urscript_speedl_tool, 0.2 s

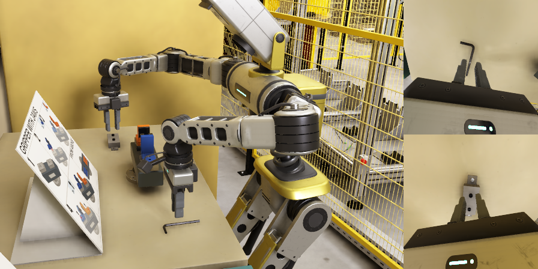R -300 557 1512, 0 100 0, 84 0 54, 24. L -43 568 971, 0 100 0, -28 0 96, 20. Base. Camera 611, 1 36 93, 100 -3 0

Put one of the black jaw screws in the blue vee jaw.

speedl(in_tool([-0.004, -0.001, 0.055, 0.00, 0.00, 0.00]), a=5) # right
rq_move(207) # right
speedl(in_tool([0.000, 0.000, 0.000, 0.00, 0.00, 0.00]), a=5) # left
rq_move(208) # left
set_base([0.000, 0.000, 0.00])
